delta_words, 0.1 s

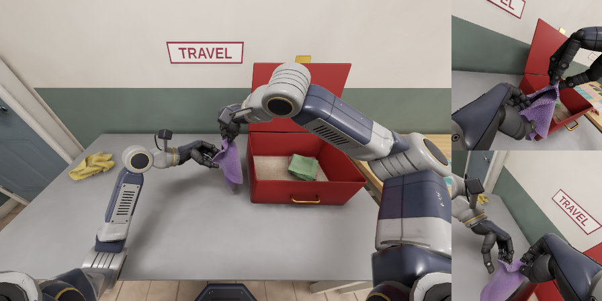R 5 282 371, -10 98 14, -56 -18 81, 1, tips 14 36 125, 21 51 126, 3 53 126, -13 47 121, -28 49 110. L -30 373 362, 85 50 -14, -16 0 -99, 30, tips 15 -24 124, 21 -69 125, 4 -69 125, -12 -70 121, -27 -71 109. Base. Head 0 42. Camera 1404, 0 67 74, 100 0 0

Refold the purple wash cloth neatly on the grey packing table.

R right 0 close 1t504531486i498482491m502490494r500500501l500500500 L right 2 down 1 tipaway 0 close 7t500496500i500505500m500505500r500504500l500505500 B500500500
